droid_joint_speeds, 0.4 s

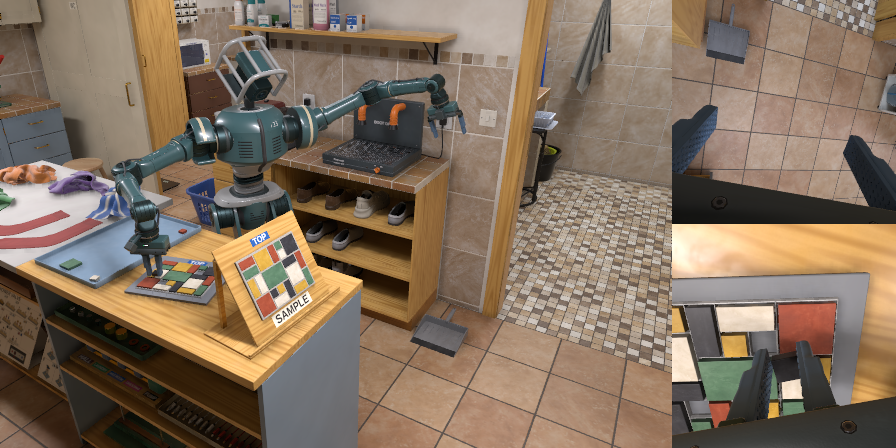R joints 70 67 -70 72 -97 88 35, 482 -507 918, 0 1 -100, -52 -85 0, 23. L joints -23 116 25 57 94 -88 -82, 417 693 1183, 13 34 -93, 85 45 28, 110. Torso joints 406. Base. Camera 1971 -665 1756, -79 43 -44, 48 88 0

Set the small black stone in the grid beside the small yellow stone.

[0.03, -0.17, 0.00, -0.19, -0.06, 0.01, 0.38, 0.83, 0.00, 0.00, 0.00, 0.00, 0.00, 0.00, 0.00, 0.00, 0.000, 0.000, 0.000, 0.000]
